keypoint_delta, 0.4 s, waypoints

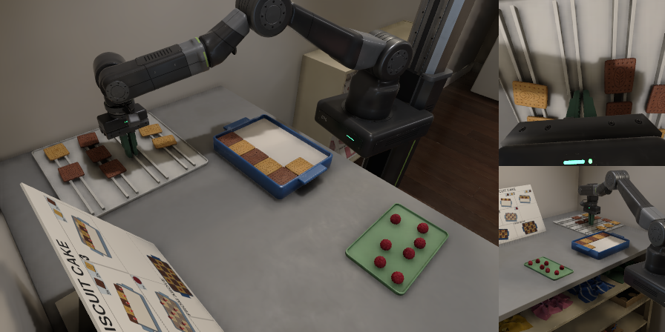R -298 550 708, 0 100 0, -75 0 -67, 6. Base. Camera 1419, 3 64 77, 100 -4 0

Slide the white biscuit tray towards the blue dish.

R537500476495500497503500505 B500500500
